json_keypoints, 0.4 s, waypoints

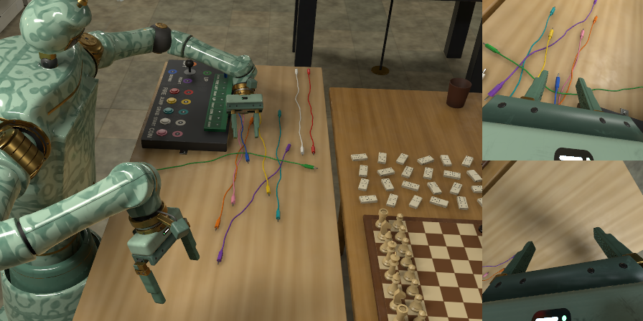R 484 -444 1002, 32 -13 -94, -39 -92 -1, 110. L 562 271 841, 12 -75 -65, -99 -16 1, 53. Base. Camera 664 -1176 1840, -6 79 -60, 100 9 1
{"right": {"points": [446.1, -428.6, 1114.8, 509.6, -384.0, 1002.5, 459.1, -503.8, 1001.6]}, "left": {"points": [548.1, 361.6, 918.3, 525.9, 265.4, 840.9, 598.3, 277.0, 840.4]}, "base": [0.0, 0.0, 0.000]}

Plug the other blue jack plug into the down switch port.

{"right": {"points": [447.5, -429.0, 1114.6, 509.7, -383.6, 1001.8, 460.7, -504.0, 1001.4]}, "left": {"points": [543.7, 362.5, 880.0, 528.3, 263.5, 804.5, 599.9, 279.2, 804.8]}, "base": [0.1, -0.2, 0.000]}
